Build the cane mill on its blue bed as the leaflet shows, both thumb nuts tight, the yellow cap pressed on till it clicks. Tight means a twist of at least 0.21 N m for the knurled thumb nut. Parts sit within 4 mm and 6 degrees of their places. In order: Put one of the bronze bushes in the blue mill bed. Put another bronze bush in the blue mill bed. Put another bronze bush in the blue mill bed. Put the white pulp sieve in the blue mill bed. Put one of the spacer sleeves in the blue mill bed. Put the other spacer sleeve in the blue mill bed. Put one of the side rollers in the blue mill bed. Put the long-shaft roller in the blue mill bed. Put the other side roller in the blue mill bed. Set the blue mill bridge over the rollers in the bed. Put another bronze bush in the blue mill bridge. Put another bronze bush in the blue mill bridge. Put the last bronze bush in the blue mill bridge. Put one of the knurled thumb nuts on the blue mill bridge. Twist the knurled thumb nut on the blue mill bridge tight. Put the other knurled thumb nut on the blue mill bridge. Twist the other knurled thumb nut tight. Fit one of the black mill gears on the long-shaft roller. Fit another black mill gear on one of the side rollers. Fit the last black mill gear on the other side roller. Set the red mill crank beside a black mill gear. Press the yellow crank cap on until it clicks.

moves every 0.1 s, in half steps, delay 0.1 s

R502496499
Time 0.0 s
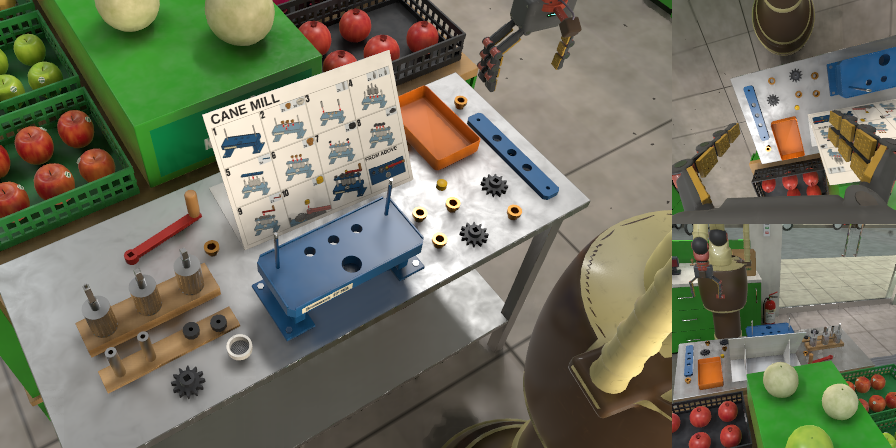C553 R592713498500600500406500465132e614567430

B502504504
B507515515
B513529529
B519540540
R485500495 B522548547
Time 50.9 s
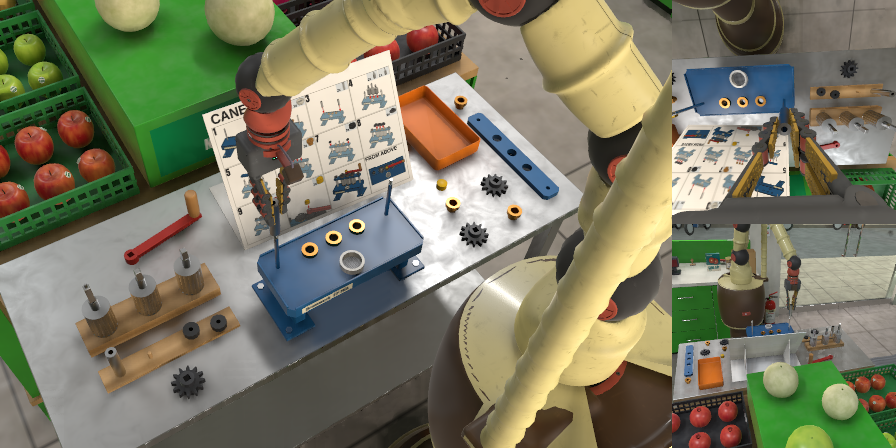C553 R482737440500600500415500448018e549596402

hold
hold
hold
R502498499
R504500499
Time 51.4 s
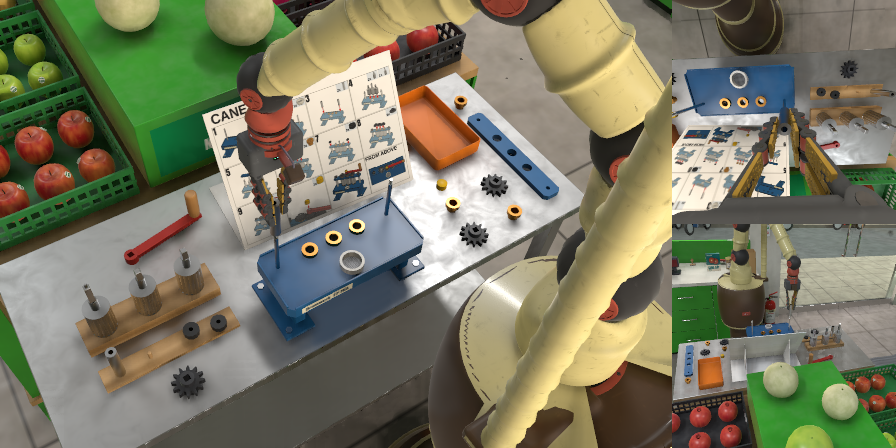C553 R482737439500600500415500448018e549596402

R504502499
R502504501
R502506501
R502506499
R504506499
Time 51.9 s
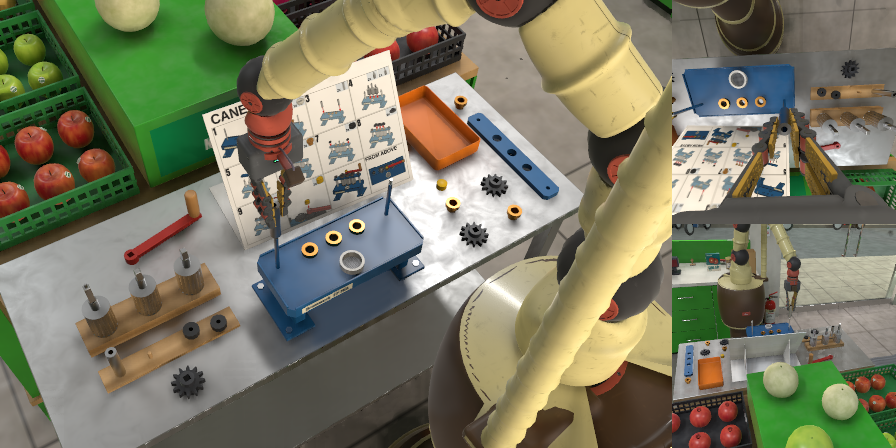C553 R482738440500600500415500448018e548597402

R504504499
R504502499
R502498499
hold
hold
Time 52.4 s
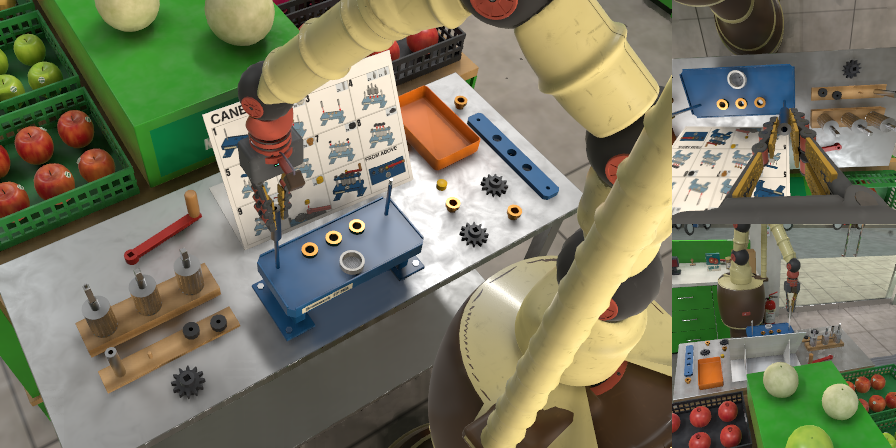C553 R482740439500600500415500448018e547598403

R504522499
R504552499
R502570499
R502568501
R502564499
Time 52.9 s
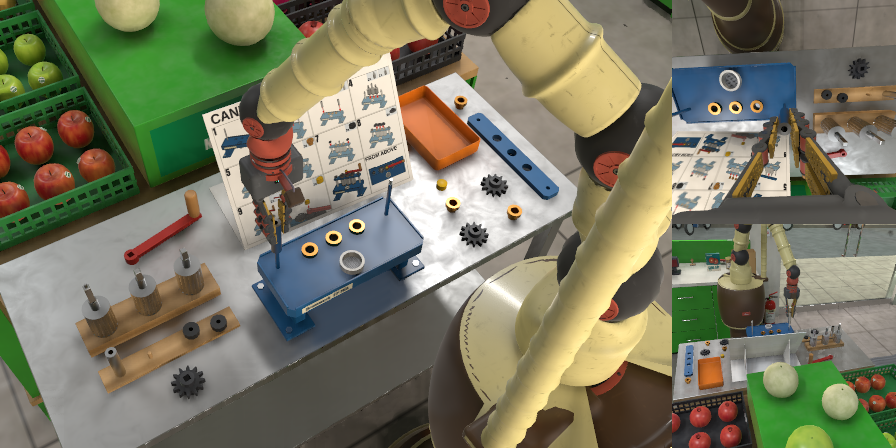C553 R482752439501600500415500448018e542602406

R504558499
R504540499
R502522499501500502516
R502506499
hold
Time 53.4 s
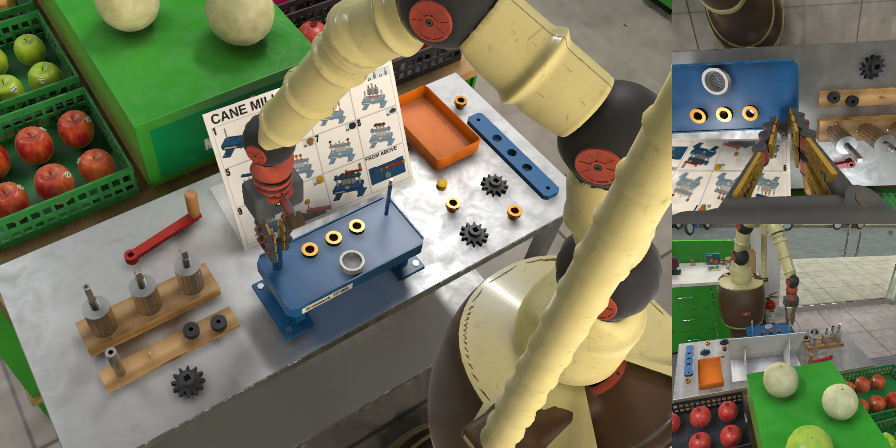C553 R482765439500600500415500448018e535610409

hold
hold
hold
hold
hold
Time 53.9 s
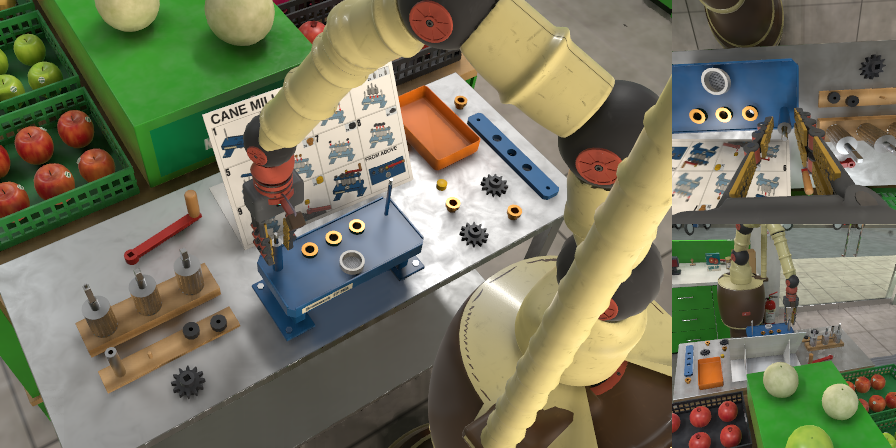C553 R482765439500600500415500448034e535610409

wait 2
R502464499
R501430498
R484410489
R467414478
R438440463
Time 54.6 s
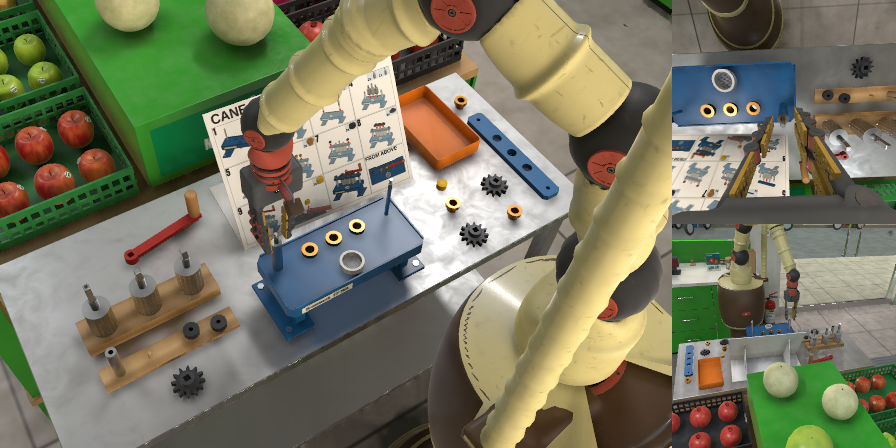C553 R481753438499600501415500448034e541604406

R415474450498500499503
R406504443
R408518443498500499504
R415526443
R416530446
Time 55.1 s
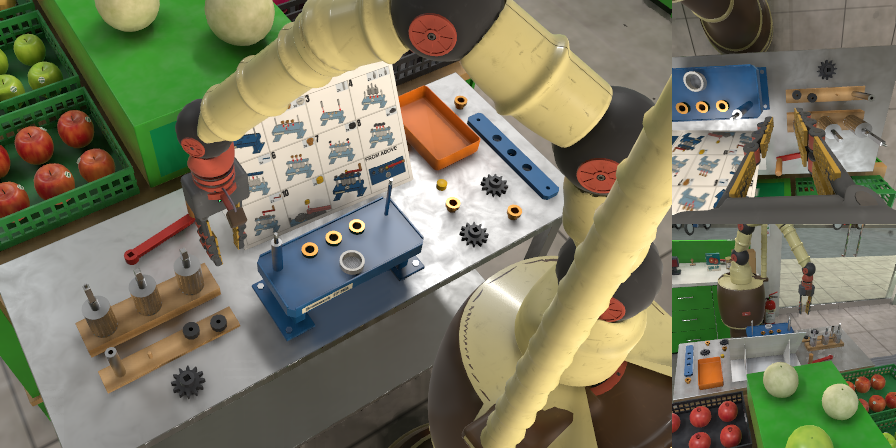C553 R462747427500600500415500448034e531607399

R416536446
R416538446
R416540446
R416540446
R418542446
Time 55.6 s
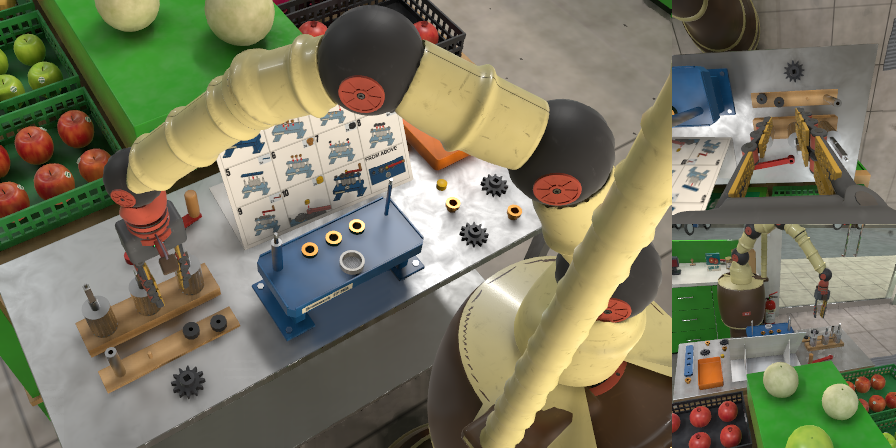C553 R435758411501600500415501448038e514621394

R417542448
R421542449
R430540456
R457540470
R481536486
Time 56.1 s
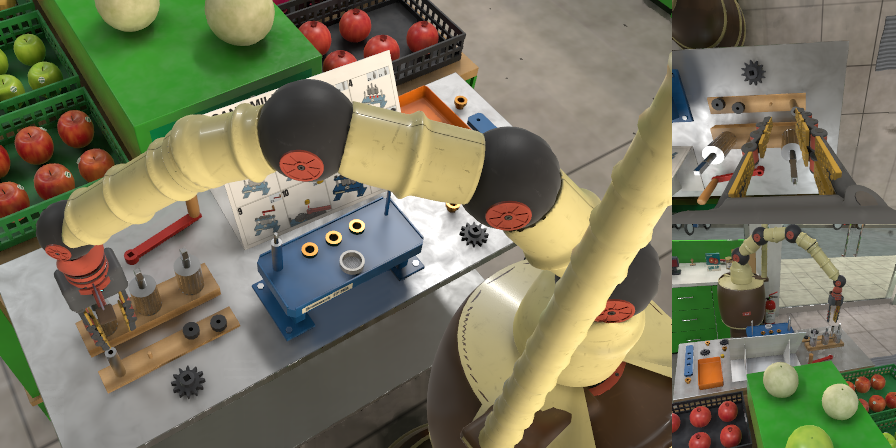C553 R413770398501600500415501448038e499640387

R497522495
hold
R502498501
hold
hold
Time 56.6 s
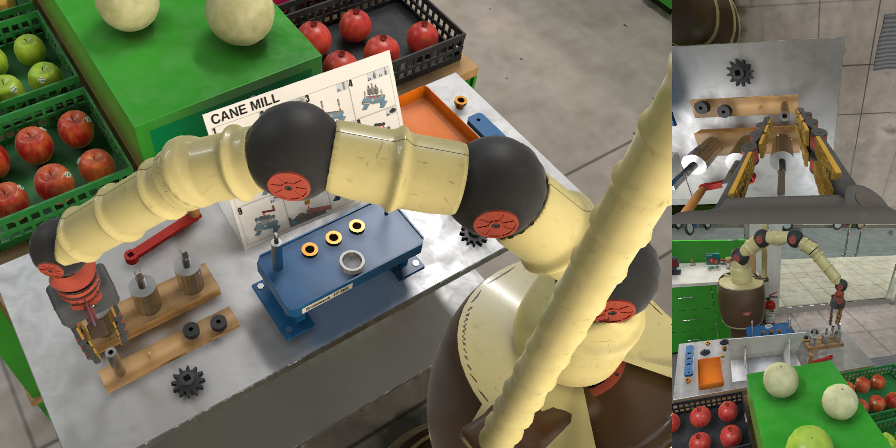C553 R410776396500600500415500448038e496645387

hold
hold
R504494499
hold
R502504499
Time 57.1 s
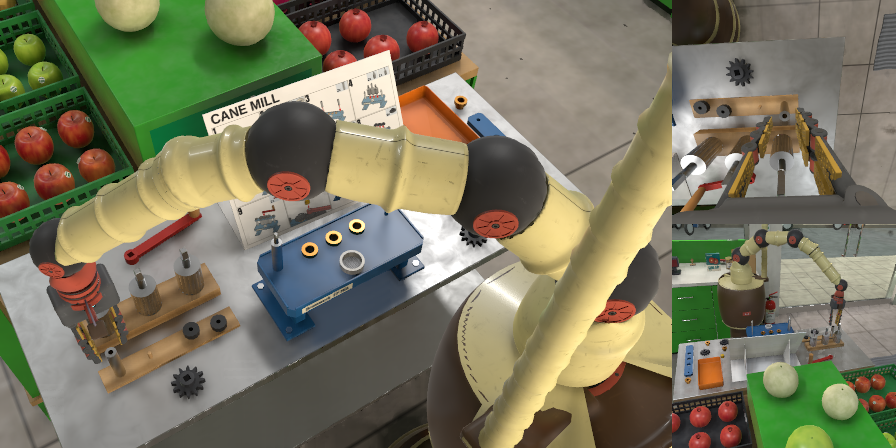C553 R410776396500600500415500448038e496645387

R503522497
R504534495
R503536497
R502532499
R504530501
